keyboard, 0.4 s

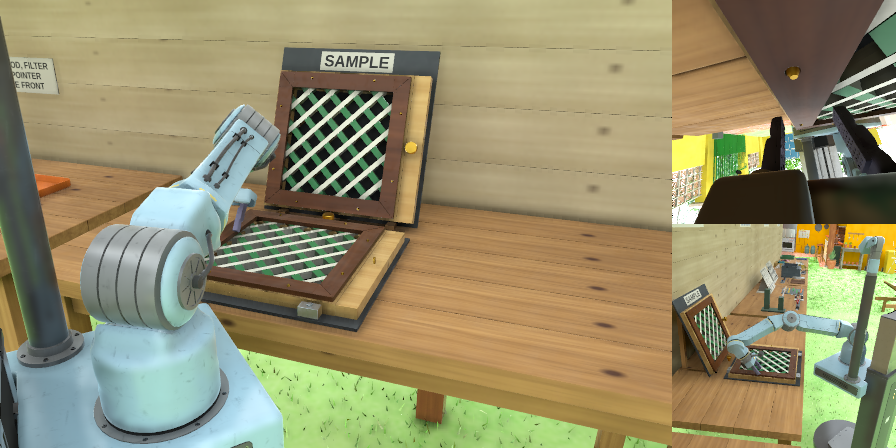R -276 464 1159, -20 79 -58, 94 -1 -33, 49. Base. Camera 524, 0 37 93, 100 0 0

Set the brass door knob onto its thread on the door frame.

> d61 r12 w37 i12 l4 x9
